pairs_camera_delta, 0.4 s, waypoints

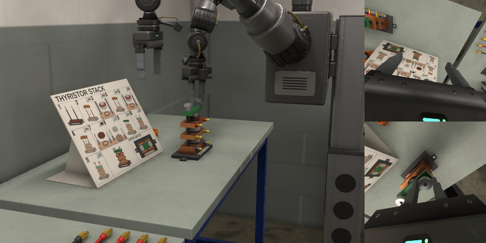R 54 -82 1714, 0 98 22, 75 -15 64, 33. L -95 -143 1366, 1 98 22, -32 21 -92, 110. Base. Camera 487, 0 -98 -22

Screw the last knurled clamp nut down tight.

R: position x=+0 y=+0 z=+1 rotation rx=+0.2 ry=+51.9 rz=+11.6 grip=-6 | L: position x=+0 y=+0 z=+1 | base forward=+0 left=+0 turn_left=+0.0
